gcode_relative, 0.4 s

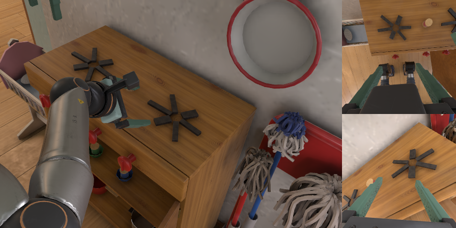R 447 -306 767, 77 4 -63, -39 -76 -52, 80. L 408 -47 929, 0 0 -100, 0 -100 0, 80. Camera 58 -686 1283, 57 42 -71, 64 -77 6

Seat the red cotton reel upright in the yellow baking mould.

T1 G91 G1 X4.7 Y46.5 Z4.7 A-20.8 B-7.3 C20.4 S80.0
